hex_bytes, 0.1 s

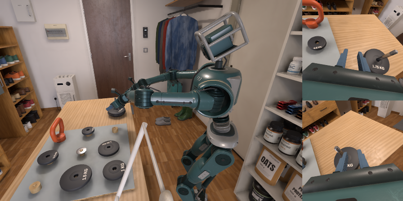R -231 485 1142, -79 57 22, 29 3 96, 30. L -292 491 946, -77 58 28, 33 -2 94, 30. Base. Camera 632, 0 42 91, 100 1 0

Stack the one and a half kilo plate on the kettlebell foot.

89677679383A7F37D9BAE86E7837718338077D6B9F800800800
